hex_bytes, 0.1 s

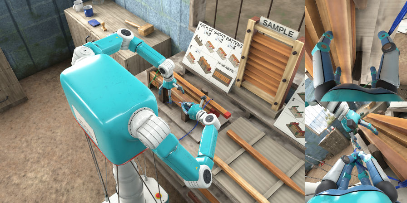R 110 1076 1026, -53 24 81, 27 96 -10, 0, tips 0 -4 125, 7 0 126, 0 4 127, -7 0 127. L 45 1138 1189, 12 99 8, -12 10 -99, 124, tips 0 69 124, 69 0 123, 0 -69 123, -69 0 124. Base. Camera 2093, -4 71 70, 100 6 0

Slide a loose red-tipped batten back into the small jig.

800800800800800800FFF80080080080080080080080080080080080080F7EC7A980080080008E800800800800800800800800800800800800800800800
